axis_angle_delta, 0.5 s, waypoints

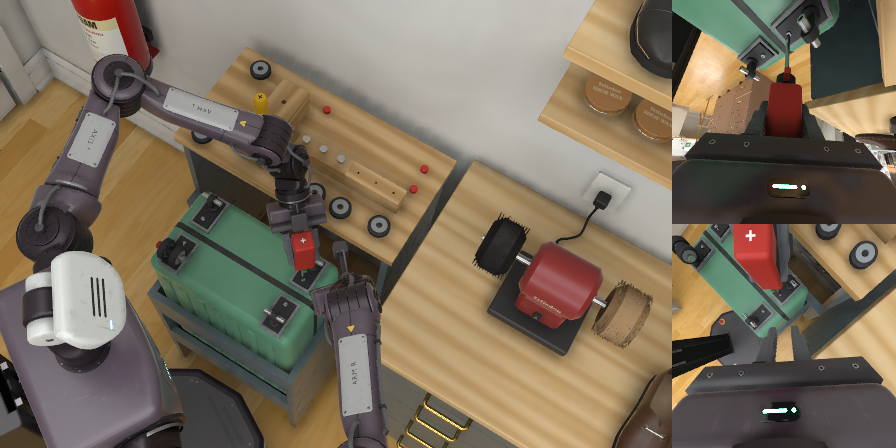R 475 -8 975, 2 43 -90, 98 -18 -7, 20. L 473 99 935, -19 -63 -75, 96 -28 0, 42. Base. Camera 188 -439 2448, 23 34 -91, 87 -49 3

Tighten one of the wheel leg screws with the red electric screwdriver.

right position: 0.1 0.0 0.0; rotation: -0.13 0.47 0.87 0.3
left position: 0.0 0.0 -0.5; rotation: -0.49 0.70 0.53 0.5; gripper: 3.2
base: 0.0 0.0 -0.1
